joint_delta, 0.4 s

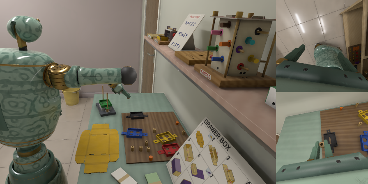R joints 108 68 -116 128 80 -116 -22, 468 -411 954, 43 -57 -70, -80 -60 0, 15. L joints 7 -4 -9 112 52 -142 63, 371 179 725, 0 0 -100, 0 -100 0, 110. Torso joints 295. Base. Camera -586 -897 1482, 85 34 -40, 38 -92 4

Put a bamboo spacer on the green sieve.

R515396525559531487497485 L500504498496498508498500 T502 B500500500
